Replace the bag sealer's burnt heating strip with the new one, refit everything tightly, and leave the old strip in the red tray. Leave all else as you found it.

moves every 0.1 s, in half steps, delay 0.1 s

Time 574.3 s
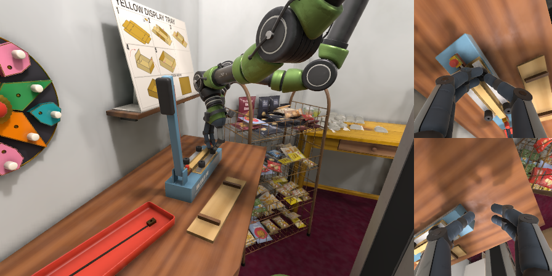C520 R512563464500600500575500566029t500477645i512522647m488522647e598505429 L509570424498600504550505414004t500510643i512491644m488487646e544484367

L497504497501582502500t500510503i500489503m500493501
L497504497500608500500t500512503i500488503m500492501
L497504497500624500500t500512503i500492502m500493501
L498506494500632500500t500512503i500497500m500497500
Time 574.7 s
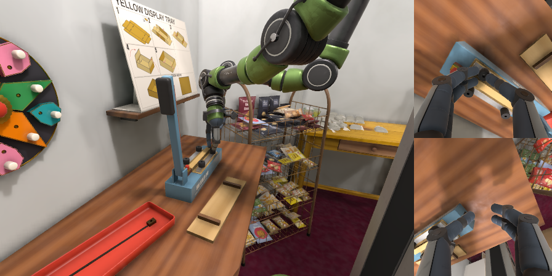C520 R512563464500600500575500566029t500477645i512522647m488522647e598505429 L509570424500600506512506401014t500515643i512483646m488483646e547486367

L499502496501634502500
L501498496501634502500t500501500
L503498495501634502500t500497499
L501498496501632502500t500496499
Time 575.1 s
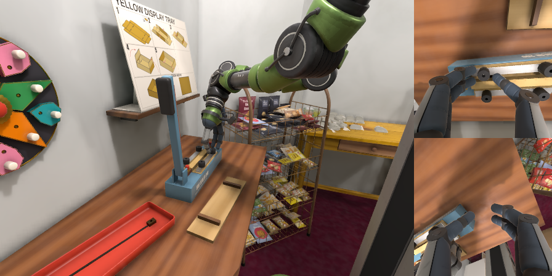C520 R512563464500600500575500566029t500477645i512522647m488522647e598505429 L508571424504600505439506421028t500526646i512480646m488480647e554493360

L501500498501632502500
L499500498501632502500t500498500
L499500498501626504500
L499500498503590510500
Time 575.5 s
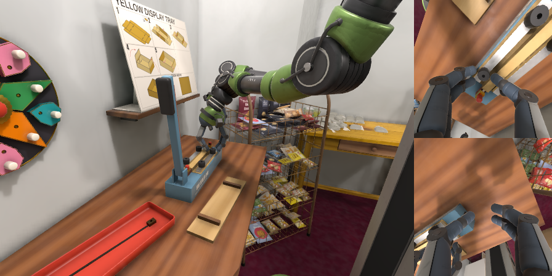C520 R512563464500600500575500566029t500477645i512522647m488522647e598505429 L508571424507600500401507488025t500522645i512480646m488480647e560499349

L501500498504548513500
hold
hold
hold
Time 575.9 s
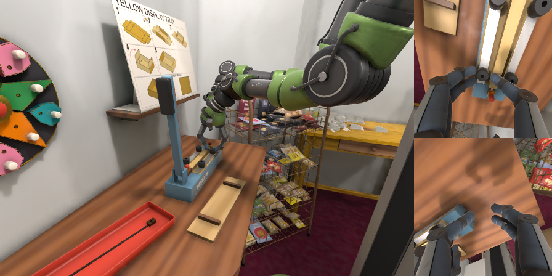C520 R512563464500600500575500566029t500477645i512522647m488522647e598505429 L508572424501600500404501527024t500521645i512480646m488480647e563502343

hold
hold
hold
L497498497
L491498498501498502500
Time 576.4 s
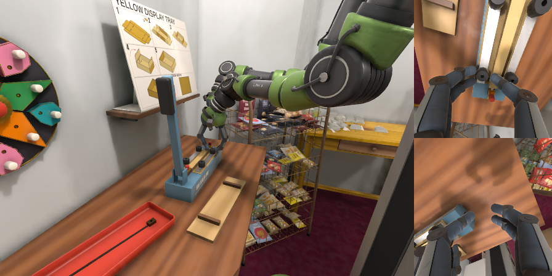C520 R512563464500600500575500566029t500477645i512522647m488522647e598505429 L508572424500600500404500527024t500521645i512480646m488480647e563502342

L482498501501496502500
L476498503500492500500
L474498504500490500500
L474498505500490500500
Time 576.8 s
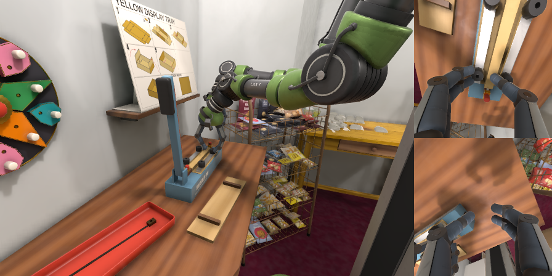C520 R512563464500600500575500566029t500477645i512522647m488522647e598505429 L506571425500600500403500524028t500521645i512476647m488475647e562501344

L478498504i500507499m500507499
L486500502501496502500i500509498m500510498
L493500498i500510498m500511498
Li500510498m500511498
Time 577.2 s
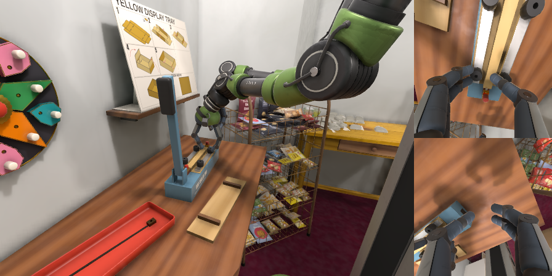C520 R512563464500600500575500566029t500477645i512522647m488522647e598505429 L503571426500600500402500521029t500521645i512475647m488475648e560500346

Li500510498m500511497
Li500510498m500512497
L493500496i500510498m500512497
L489500497500498500500i500510497
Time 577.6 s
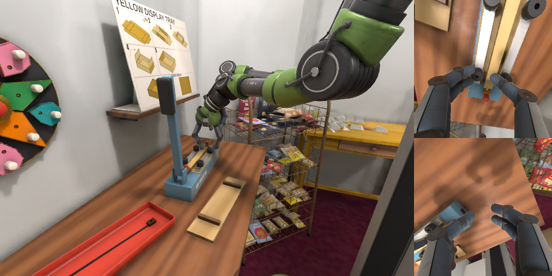C520 R512563464500600500575500566029t500477645i512522647m488522647e598505429 L503571426500600500402500520027t500521645i512477647m488477647e560500346

L483500499500494500500i500510497m500512496
L479498500500492500500m500509497
L475496501498488501500
L467496501499486502500
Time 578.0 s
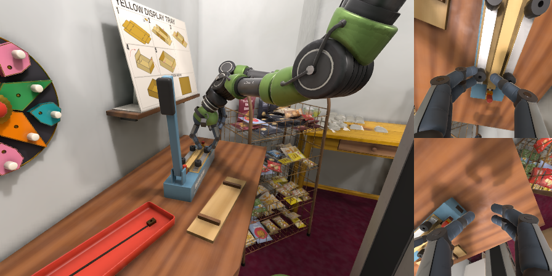C520 R512563464500600500575500566029t500477645i512522647m488522647e598505429 L501572426501600500401501517022t500521645i512482646m488482646e559500348

L465498502499484502500i500504499m500506498
L461498503501484502500i500503499
L463498503500484500500i500502499m500505498
L468496503500484500500m500504498
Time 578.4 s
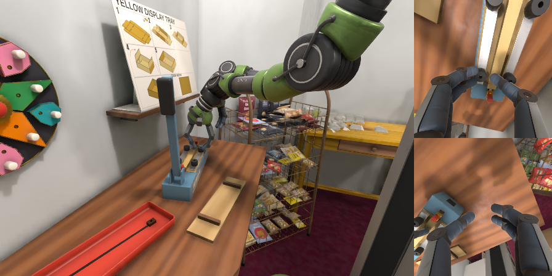C520 R512563464500600500575500566029t500477645i512522647m488522647e598505429 L496572427500600500400500508021t500521645i512483646m488482646e555497352

L473498502500488500500i500501499
L479498500501490502500i500501500
L489498499m500505499
L503498497i500502500
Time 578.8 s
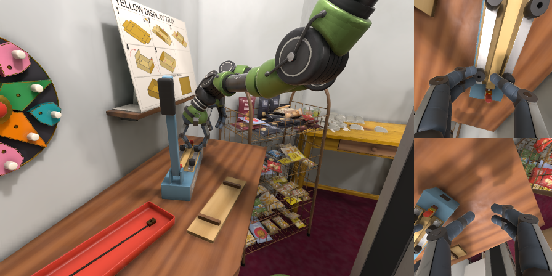C520 R512563464500600500575500566029t500477645i512522647m488522647e598505429 L491572428500600500400500501024t500521645i512481646m488480646e552494356

L510498497
L509498495
L505498496
Li500499500m500502499
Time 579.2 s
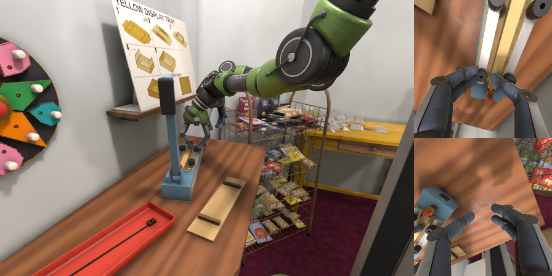C520 R512563464500600500575500566029t500477645i512522647m488522647e598505429 L492572428500600500400500500021t500521645i512482646m488483646e553494356

Li500498500
Lm500500499
R503494497t500496500i500504500m500504500 Lt500504500i500495500m500496500
R508470493t500487500i500512500m500513500 L501492496t500512500i500487500m500485500
R516440491t500480500i500520500m500520500 L501486498t500520500i500479500m500474500
R526402488 L501478498t500519500i500480500m500476500
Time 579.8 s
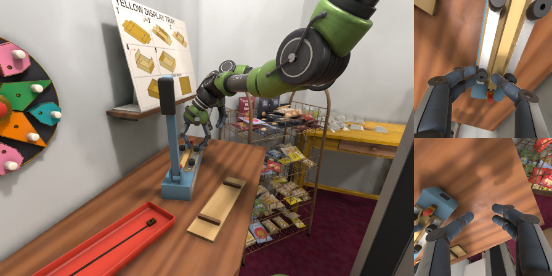C520 R512562464500600500575500566036t500473645i512526647m488526647e598505429 L492571428500600500400500500029t500525646i512477646m488479646e553495355

R531384487 L503470497m500485500
R530408487 L507456496t500507500
R522448491 L513440494m500499501
R513482494 L526418488
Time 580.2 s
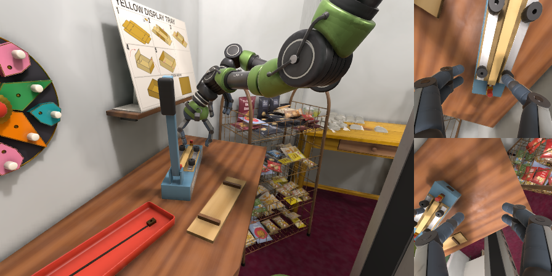C520 R516545462499600500575500566068t500457645i512542647m488542647e601506427 L493567428500600500400500500068t500543646i512458646m488457646e554495354

L539400484
L550390479
L552390478499500498500
L546406480
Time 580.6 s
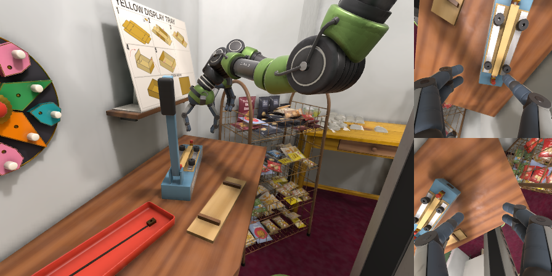C520 R518543462500600500575500566069t500456645i512543647m488542647e602506427 L498551426499600500400499500069t500544646i512458646m488457647e558498350

L535428485
L522458489
L509480495
hold
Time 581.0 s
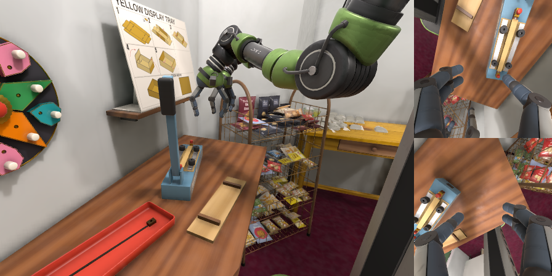C520 R518543462500600500575500566069t500456645i512543647m488542647e601506427 L505538424500600500400500500069t500544646i512458646m488457647e560500348

hold
hold
hold
hold
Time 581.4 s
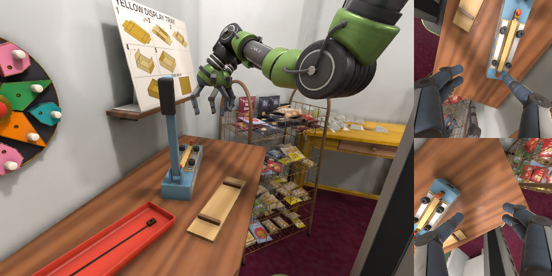C520 R518543462500600500575500566069t500456645i512543647m488542647e601506427 L505537424500600500400500500069t500544646i512458646m488457647e560500348

hold
hold
hold
hold
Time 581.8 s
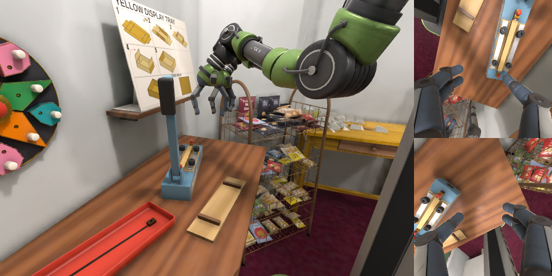C520 R518543462500600500575500566069t500456645i512543647m488542647e602506427 L505537424500600500400500500069t500544646i512458646m488457647e560500348

hold
hold
hold
hold
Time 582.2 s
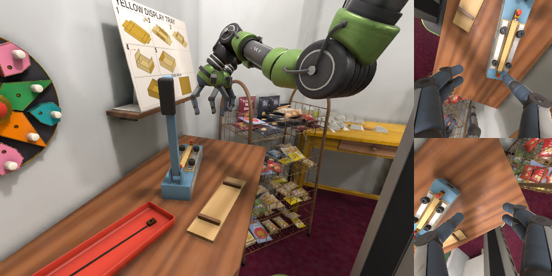C520 R518543462500600500575500566069t500456645i512543647m488542647e602506427 L505537424500600500400500500069t500544646i512458646m488457647e560500348

done
